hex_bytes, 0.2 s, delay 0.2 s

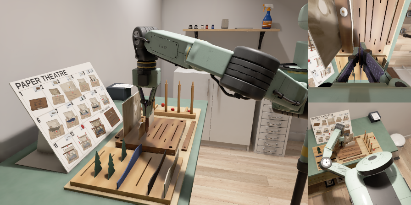R -25 277 756, 0 100 -1, 96 0 -27, 2. Base. Camera 1229, 0 31 95, 100 0 0

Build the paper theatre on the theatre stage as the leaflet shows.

8187FB813800800800FFE800800800
